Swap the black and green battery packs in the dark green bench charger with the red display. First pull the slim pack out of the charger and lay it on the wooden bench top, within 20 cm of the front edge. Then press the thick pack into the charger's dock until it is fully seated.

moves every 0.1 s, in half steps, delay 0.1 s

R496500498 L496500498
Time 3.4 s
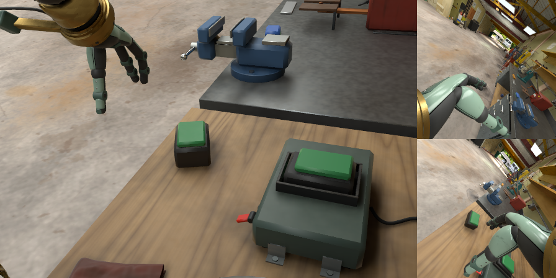C533 R460564377500600500535500594081t513490603i518589604m503590605e417519390 L350542480595523519525474407081t513510603i518411604m503411605e262542444

R513506502498500495500
R539518505496500485500
R564530510494502475500
R580538513492502470500
R591544514491502467500
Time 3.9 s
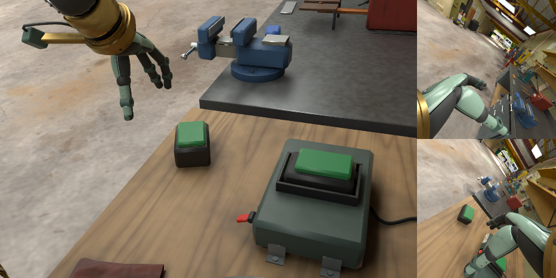C533 R474570379515599496536499593081t513490603i518589604m503590605e421522392 L350542480595523519525474407081t513510603i518411604m503411605e262542444

R593544513492502465500
R592544515491502463500
R592544515491502463500
R592544515491502463500
R592544515491502463500 L496500498
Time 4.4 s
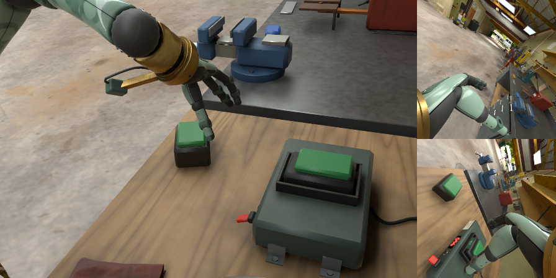C533 R504583384549586486536494593081t513490603i518589604m503590605e431531393 L350542480595523519525474407081t513510603i518411604m503411605e262542444

R591544514490502464500
R591544514492502465500
R583540513493502468500
R568532510493502472500
R543520507496500480500
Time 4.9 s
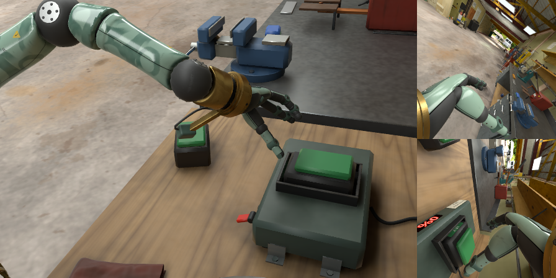C533 R525593387568570480536492593081t513490603i518589604m503590605e441545391 L351542480595523519525474407081t513510603i518411604m503411605e262542444

R519508502499500488500
R504502500
hold
hold
hold
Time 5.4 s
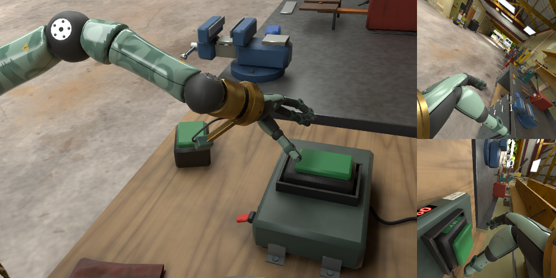C533 R528594388572567480535490593081t513490603i518589604m503590605e442548390 L350542480595523519525474407081t513510603i518411604m503411605e262542444

hold
hold
R494498499
hold
hold
R495498497
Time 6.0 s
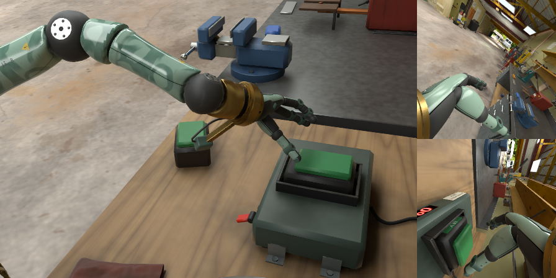C533 R528594388572567480535491593081t513490603i518589604m503590605e442548390 L351542480595523519525474407081t513510603i518411604m503411605e262542444

hold
hold
R506510496
R521530492
R527540490
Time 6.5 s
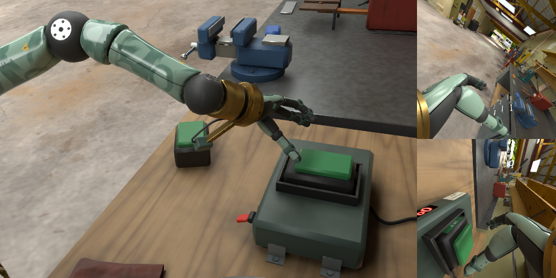C533 R531597387572567480535491593081t513490603i518589604m503590605e444552388 L350542480595523519525474407081t513510603i518411604m503411605e262542444

R522542491500498500500
R515538492
R508532493
R503520495
hold
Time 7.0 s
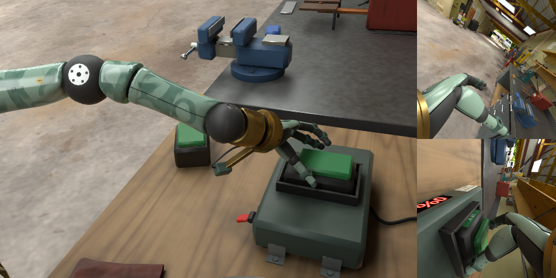C533 R536607386572567480535491593081t513490603i518589604m503590605e447564381 L351542480595523519525474407081t513510603i518411604m503411605e262542444

hold
hold
hold
hold
hold
R492498498
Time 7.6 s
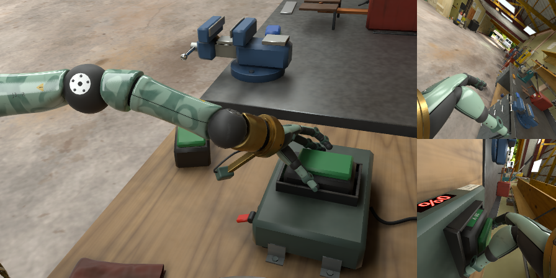C533 R536607385572567480534491593081t513490603i518589604m503590605e447565381 L351542480595523519525474407081t513510603i518411604m503411605e262542444

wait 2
Rt500501500m500499500
Rt500505501m500495500
Rt500504501
Rt500508501m500495500
Rm500495500
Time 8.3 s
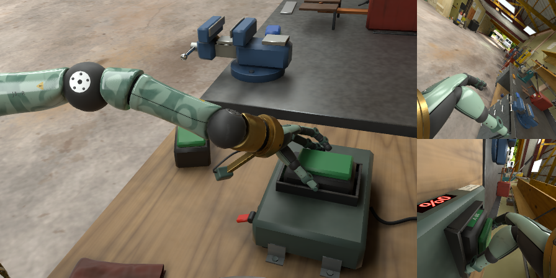C533 R536607385572567480534491593080t513494604i518589604m503585605e447564382 L351542480595523519525474407081t513510603i518411604m503411605e262542444

Rm500495500
Rt500504500m500495500
Rt500499500m500495500
Rm500495500
Rm500495500
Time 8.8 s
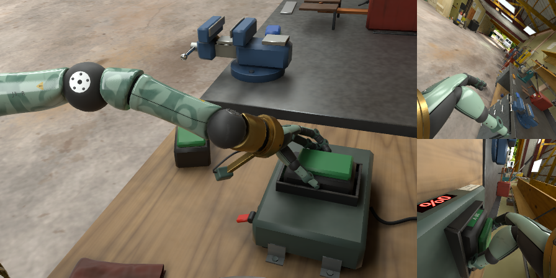C533 R536607385572567480534491593073t513498605i518589604m504578605e447564382 L351542480595523519525474407081t513510603i518411604m503411605e262542444

Rt500509501i500495502m500498500
Rt500521500i500487503m500495499
Rt501532498i499480504m500491499
R494490499t501532497m500489499
R496480500t502532496i499482503m500487499
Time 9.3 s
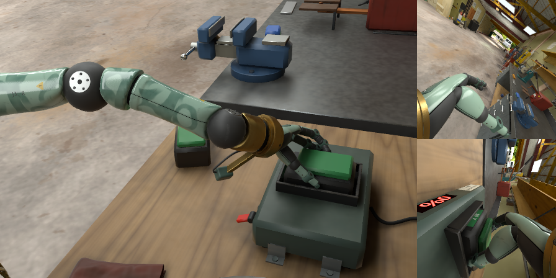C533 R535607385572567480535491593067t513501605i518585606m504578605e447564382 L351542480595523519525474407081t513510603i518411604m503411605e262542444

R496470500
R491466500i500482503
R483462503
R477460507
R478468505
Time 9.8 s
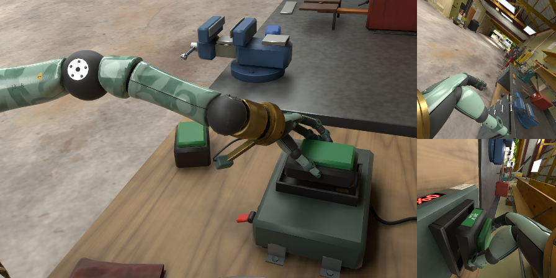C533 R535600386571567480534491593067t514500605i518583606m504576605e445556385 L351542480595523519525474407081t513510603i518411604m503411605e262543444

R483482503t500534496i500485502m500490499
R489492499
hold
hold
hold
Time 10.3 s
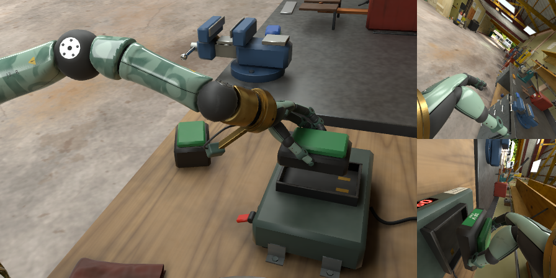C533 R533597386572567480535491593067t514501605i518584606m504577605e445553386 L351542480595523519525474407081t513510603i518411604m503411605e262542444

R488496501501502498500
R475496501501510498500
R460498501500520500500
R445498503500528500500
R437500503500532500500
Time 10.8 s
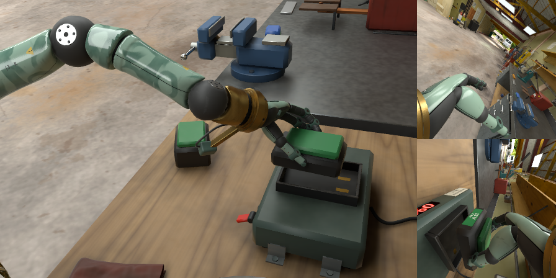C533 R526597387569567471547490588067t514501605i518584606m504577605e440545394 L351542480595523519525474407081t513510603i518411604m503411605e262543444

R434500500501534503500
R433502497501536503500
R433502497501538503500
R434502500502536501500
R436502501500536500500
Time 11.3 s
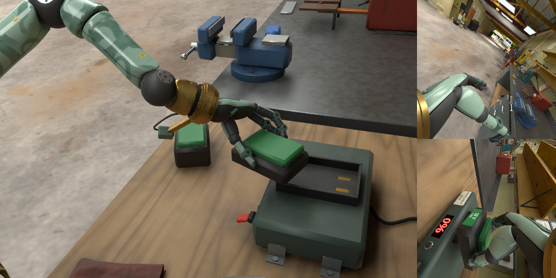C533 R508597386555568451573490567067t514501605i518584606m504577605e428539411 L351542480595523519525474407081t513510603i518411604m503411605e262542444

R436502501500536500500
R436500501502536501500
R436500499502536501500
R437500497501538503500
R436502499501538503500
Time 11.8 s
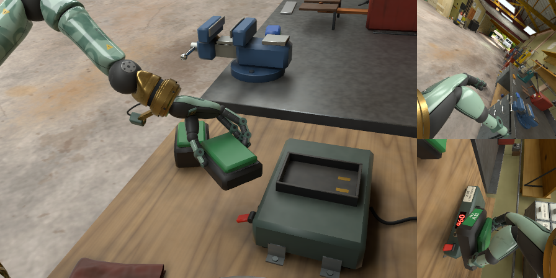C533 R491598385534568435592490538067t514501605i518584606m504577605e414542424 L350542480595523519525474407081t513510603i518411604m503411605e262542444

R436504499502536501500t499532496m500488498
R435510498500536500500
R430520498500536500500
R428534499500534500500
R435558498502524501500
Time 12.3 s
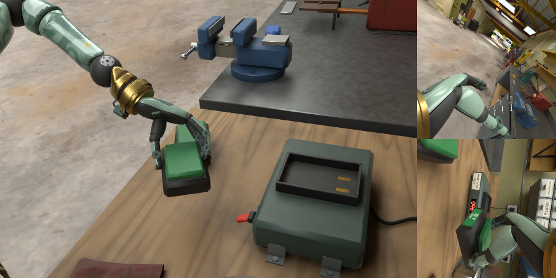C533 R472603385511569428599490506067t513501605i518584606m504577605e400548432 L350542480595523519525474407081t513510603i518411604m503411605e262542444

R445578498502514501500
R460580496
R473572496
R486554498
R494536499
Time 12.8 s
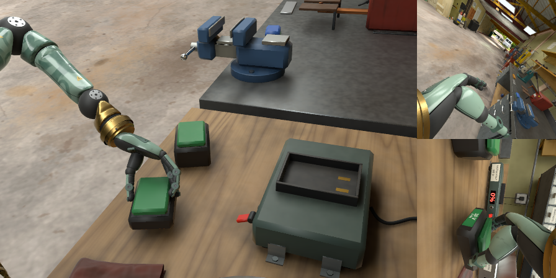C533 R462623384507569428600490500067t513501605i518584606m504577605e396565437 L350542480595523519525474407081t513510603i518411604m503411605e262542444

R498518499
hold
Rt503531497i500484503m500487499
hold
R502506496t503528498i500487503m500489500
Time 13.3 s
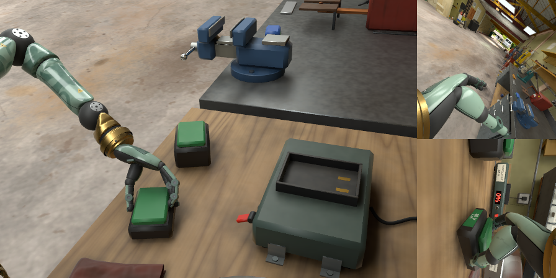C533 R462624385507569428599490500067t511502605i517586605m503577605e396567437 L350542481595523519525474407081t513510603i518411604m503411605e262542444

Rt502522500i501490502m500489499
R500506496499500502500t502505502i501504498m500502499
Rt504482495i501518490m500516495
R500506496t502471487i501523486m500527490
Rt502471485i501520487m500528488
Rt498482488i501512490
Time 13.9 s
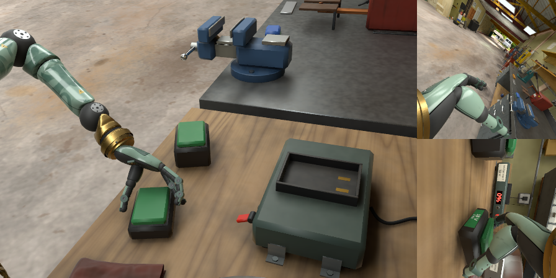C533 R462625385506569428600490500081t513476596i517604597m503601597e396567437 L350542481595523519525474407081t513510603i518411604m503411605e262542444

Rt500493494m500510494
Rt500498497i500504495
Rt500499498i500502497
R501496498t500502502i500492506m501496504
R501474498t500509507i500486510m501488509
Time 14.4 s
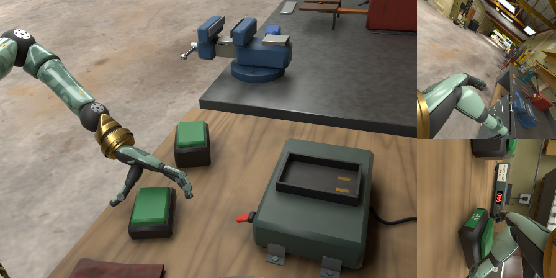C533 R462624385506569428600491500081t513471591i518607593m503608593e396567437 L350542481595523519525474407081t513510603i518411604m503411605e262542444

R501448498t500511509i500487509m500488509
R501424503t500510507i500493504m500488508
R504416515i500495503m500495503
R513436544497500501500t500504502m500496502
R523464573496498500500i500501500m500499500
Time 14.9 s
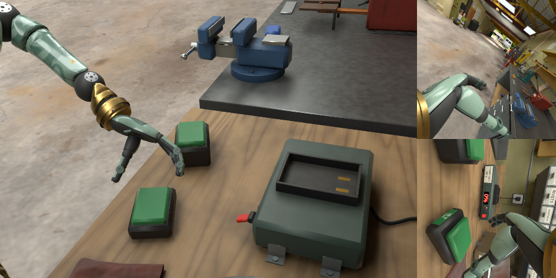C533 R464606392506568427600491500081t513483600i518595601m503595602e392552435 L350541480595523519525474407081t513510603i518411604m503411605e262542444

R528486591496498500500t500500499i500495502m500496502
R529498593496498500500t500495498i500499501m500499501
R529502593497498501500t500501501m499500500
R528502591497498501500t500510503i500493502m500497500
R526502590497496501500t500504502i501500500m500501500
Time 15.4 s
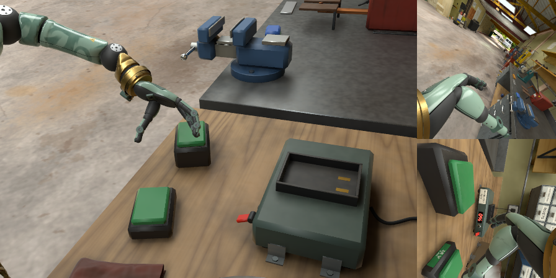C533 R471605416507565425600492502081t513484600i518593602m503593603e395557436 L350542481595523519525474407081t513510603i518411604m503411605e262542444

R525500587i500501499
R522500575498498499500
R519500558
R512502535500498500500
R504500515
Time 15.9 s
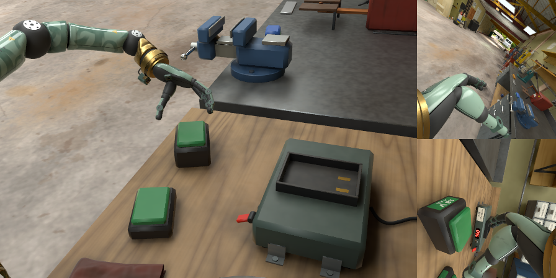C533 R477605434508564423600492503081t513485601i518593601m503595603e406563434 L350542481595523519525474407081t513510603i518411604m503411605e262542444

hold
R499500497
hold
hold
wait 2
R501500494
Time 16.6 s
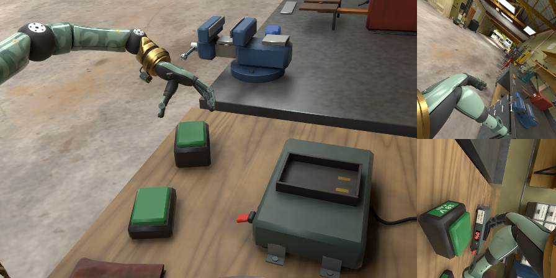C533 R477605435508564424600492504081t513485601i518594601m503595603e407564434 L350542481595523519525474407081t513510603i518411604m503411605e262542444

R502500492
R501500494
hold
hold
R498504495
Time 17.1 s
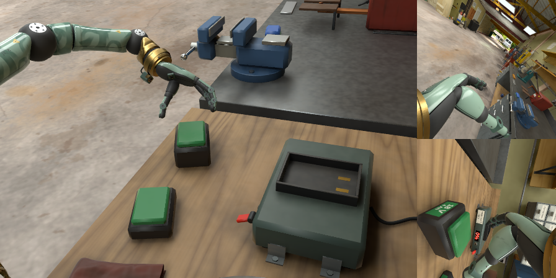C533 R477605435508564424600492504081t513485601i518594601m503595603e407564434 L350542481595523519525474407081t513510603i518411604m503411605e262542444

R501522494
R503542495500498500500
R503548495
R502544496
R500538496
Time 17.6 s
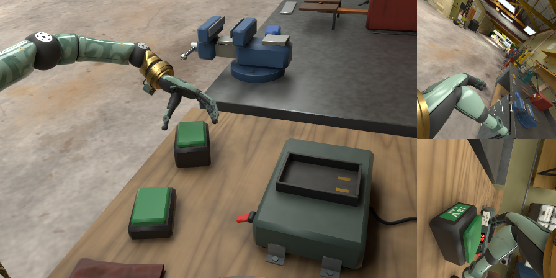C533 R478616434509564423600492504081t513485601i518594601m503595603e409570434 L350542481595523519525474407081t513510603i518411604m503411605e262542444

R498532495
R498518495
hold
hold
R497498496
hold
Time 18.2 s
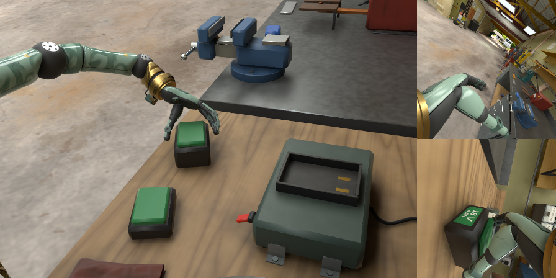C533 R478620434509564424600492505081t513485601i518594601m503595603e410573433 L350542481595523519525474407081t513510603i518411604m503411605e262542444

Rt500503502i500498502m500495502
Rt500506502i500497502m500494502
Rt500507503i500495503m500494502
Rt500506502i500493503m500495501
Rt500503501i500495502m500494500
Rt500502501i500496501
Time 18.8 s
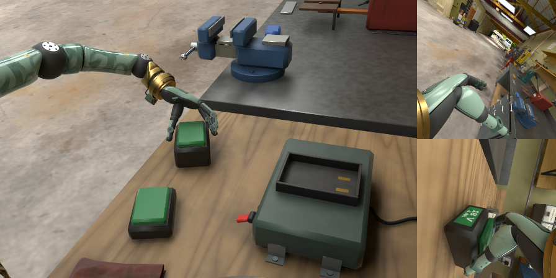C533 R478620434509564424600492505081t513492604i517587605m503586605e410573433 L350542481595523519525474407081t513510603i518411604m503411605e262542444

Ri500499500m500495500
Rt500503500i500501500m500495500
Rt500506500m500495500
Rm500495500
Rt500503500m500495500
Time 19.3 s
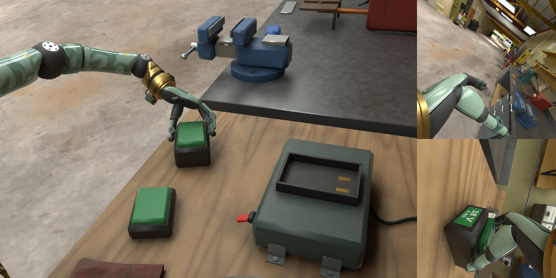C533 R478620434509564424600492505074t513496604i517588605m503579605e410573433 L350542480595523519525474407081t513510603i518411604m503411605e262542444

Rt500499500m500495500
Rm500495500
Rt500502500i500499500m500500501
Rt500515501i500492502m500497500
Rt501527500i500484503m500493499
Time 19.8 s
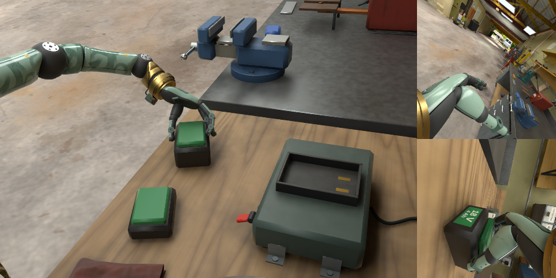C533 R478620434509564424600492505071t513497604i517585605m503576606e410573433 L350542481595523519525474407081t513510603i518411604m503411605e262542444

R498496495t501535498i500479503m500489498
R501478494m500488498
R502454492t501533497i499481502m500487498
R502424490
R504402486500496500500
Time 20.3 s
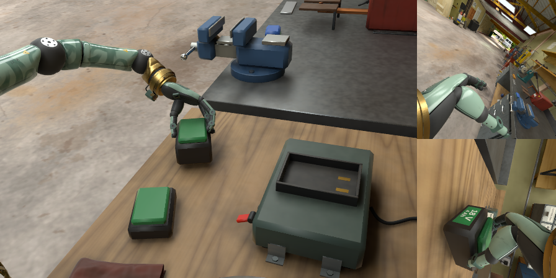C533 R480611434508564424600492504066t514500605i518582606m504575605e408567434 L351542481595523519525474407081t513510603i518411604m503411605e262542444

R516398475500488500500
R531410462499478497500
R545438453499470497500
R553466448500464500500
R554486446500462500500
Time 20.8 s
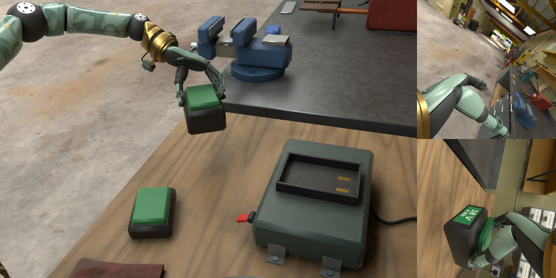C533 R490592424525564428596492526066t514500605i517582606m504575605e406550431 L350542480595523519525474407081t513510603i518411604m503411605e262542444

R553496448500462500500
R552498447499462497500
R552496447499462497500t498533497i500481502
R549496448501462498500
R550496446500462500500
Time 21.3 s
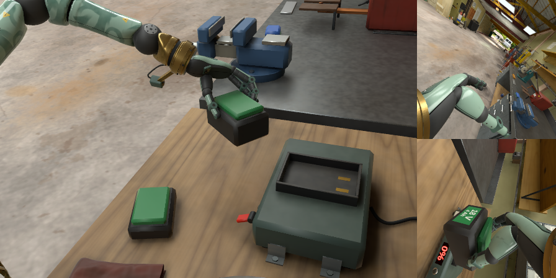C533 R505592411547564439583492555067t514500605i518582606m504575605e417541422 L351542480595523519525474407081t513510603i518411604m503411605e262542444

R552496447500462500500
R553496448501462498500
R552496447501462498500
R548494450501464498500
R536494462501474498500
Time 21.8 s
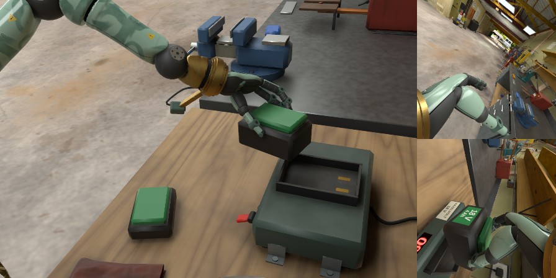C533 R523592397566565462555492583066t513500605i518582606m504575605e435535392 L351542480595523519525474406081t513510603i518411604m503411605e262542444

R522494473499482497500
R516494481499484497500e521530424
R517490484500486496500e521538432
R519494478500486496500e517540459
R526506468500486500500e526552497
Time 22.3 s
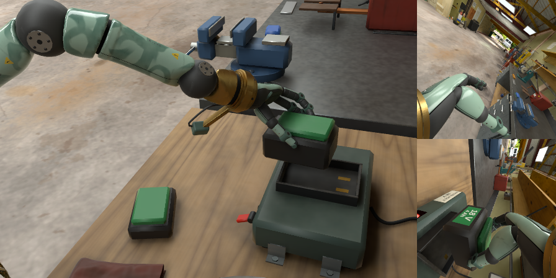C533 R530592392572563472543491590066t513500605i518582606m504575605e440543372 L350542480595523519525474407081t513510603i518411604m503411605e262543444

R532516460499486502500
R522512468497490501500
R505502485
R495494496
hold
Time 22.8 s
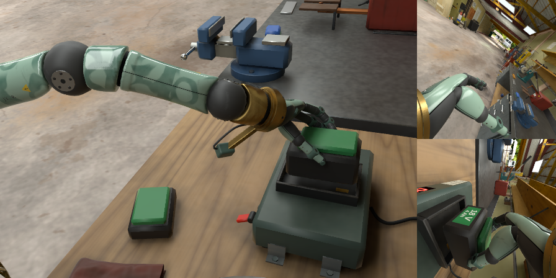C533 R537596385573564478535492593066t513500605i518582606m504575605e445554374 L351542480595523519525474407081t513510603i518411604m503411605e261543444

hold
hold
hold
hold
R493504501503500504500
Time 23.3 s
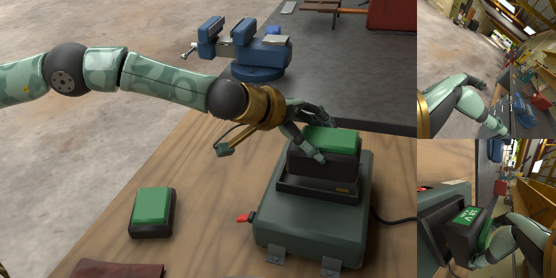C533 R537595385574564478535492593066t513500605i518582606m504575605e445554374 L351542480595523519525474407081t513510603i518411604m503411605e262543444

R493512501503500508500
R490518502501500507500
R488520501501500503500
R489518499502500501500
R490516498
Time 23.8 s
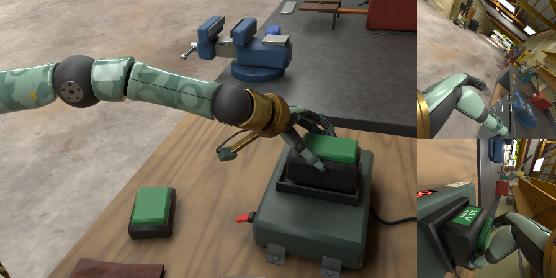C533 R537601386570568479535492593066t513500605i518582606m504575605e446561375 L351542480595523519525474407081t513510603i518411604m503411605e262543444

R492514498
R492512498i499482502m500488499
R495518497e502548501 Le507492503
R499522497e501556498 Le505494504
Re497536496
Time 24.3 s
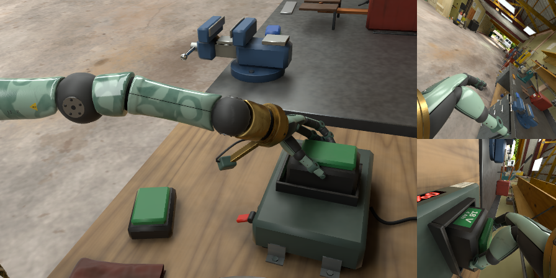C533 R537603385571567479535491593067t509500604i516583606m503575605e447570375 L349541480596523519525474407081t513510603i518411604m503411605e262542444

R501518498t505533497i501480502m501488498
R503510499e500482504 Le498502499
R500504500e500458504 Le501500503
R497500501
R496500500
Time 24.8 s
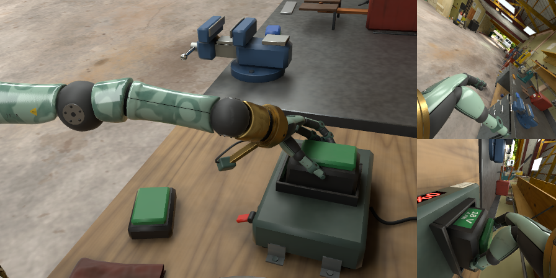C533 R537603385571568480535491593067t509500604i516582606m503575605e447565375 L350542480595523519525474407081t513510603i518411604m503411605e263542445

hold
R494500499
hold
hold
R496502500t501522499i500486502m501492499
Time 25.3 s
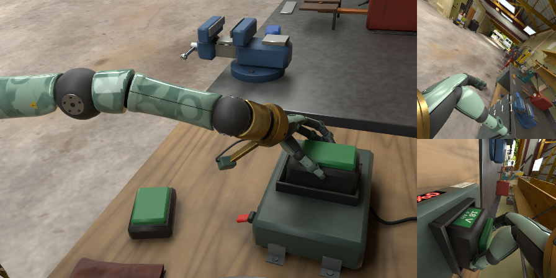C533 R537603385571568479535492593067t510500604i517582606m503575605e446563375 L351542480595523519525474407081t513510603i518411604m503411605e262543444

Rt500509501i500495501m500497500
Rt500499500i500501500m500501500
Rt500498500i500502499m500503500
Rt500499500i500503499m500504500
R495502497t500499501i500504499m500505500
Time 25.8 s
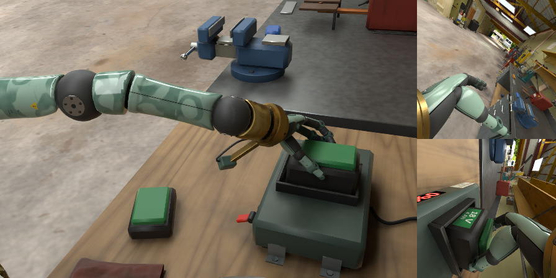C533 R537603386571568479535492593073t510495604i516584606m503577605e447564375 L350542481595523519525474407081t513510603i518411604m503411605e262542444

Rt502491498i501513493m500515498
Rt503483493i502526484m500522493
Rt501478487i502523484m500526487
Rt500482487
Rt501489490i500505495m501510493
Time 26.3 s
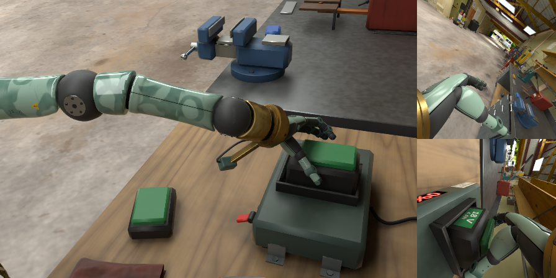C533 R537604385570568479535492593081t511476596i518608592m503602597e447564375 L351542480595523519525474407081t513510603i518411604m503411605e262543444

R488486503i500501499m501506496
R481470507
R477458507e489438508
R464442512
R448428515
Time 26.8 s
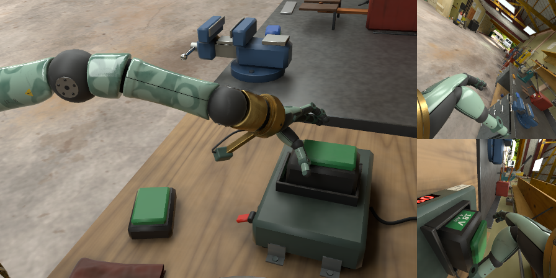C533 R534597387570568479535492593081t513469589i518610589m504611591e444550376 L351542480595523519525474407081t513510603i518411604m503411605e262543444

R433426519e453400515
R425436522e445412532
R432448523e450432540
R444460520e457452544
R465476514e474474536
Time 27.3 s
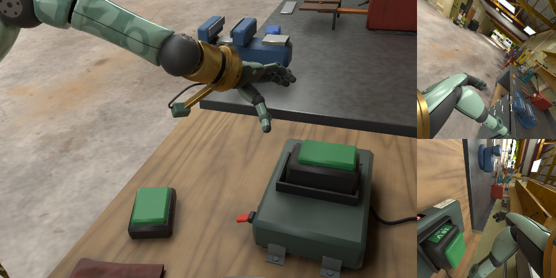C533 R516579393571567479536492593081t513469589i518610589m504611591e430527383 L350542480595523519525474407081t513510603i518411604m503411605e262542444

R483490508e488492525
R492496503
hold
hold
hold
